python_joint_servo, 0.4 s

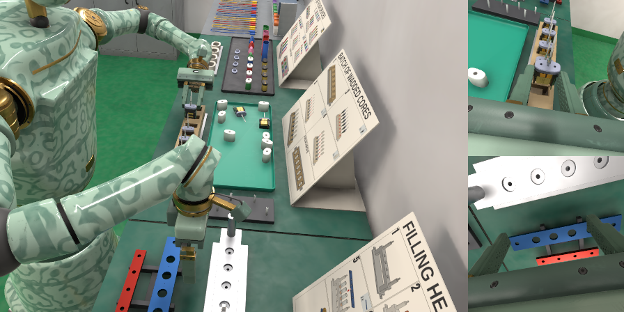R joints 97 64 -78 102 130 -120 79, 508 -355 100, 0 0 -100, 0 -100 0, 110. L joints 62 77 -62 118 -56 60 -94, 419 187 105, 0 -91 -41, -100 0 1, 34. Torso joints 227. Base. Camera 581 -816 678, -2 80 -60, 100 6 5
right.servo_j([1.691, 1.111, -1.356, 1.785, 2.262, -2.095, 1.382])
right.gripper.move(0.110)
left.servo_j([1.074, 1.335, -1.074, 2.066, -0.977, 1.042, -1.634])
left.gripper.move(0.034)
torso.move(0.227)
base.move(0.000, 0.000, 0.000)

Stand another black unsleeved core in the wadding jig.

right.servo_j([1.691, 1.112, -1.357, 1.786, 2.262, -2.095, 1.382])
left.servo_j([1.069, 1.295, -1.097, 2.018, -1.035, 1.094, -1.677])
left.gripper.move(0.028)
